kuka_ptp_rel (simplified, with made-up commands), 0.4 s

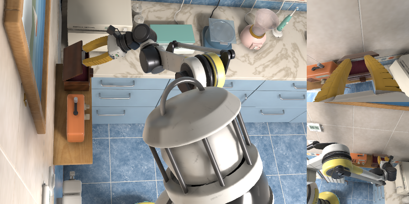R joints -15 63 142 -127 -78 -81, 653 381 161, 0 81 -59, 100 0 0, 42. Torso joints 491. Camera -75 410 1376, 39 -21 -89, -8 -98 19

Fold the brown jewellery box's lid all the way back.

PTP_REL {A1 -0.05, A2 0.10, A3 -0.13, A4 -0.08, A5 0.06, A6 0.05}
GRIP(55.9)
